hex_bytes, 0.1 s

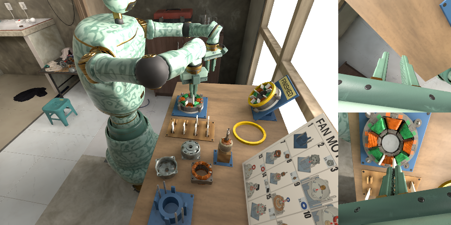R 78 483 699, 0 100 0, 98 0 18, 4. L 200 492 947, 0 100 0, -92 0 -38, 24. Base. Camera 593, -5 64 76, 100 7 0

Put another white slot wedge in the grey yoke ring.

8007FF80D800800800FFF800800800800800800C78800800800
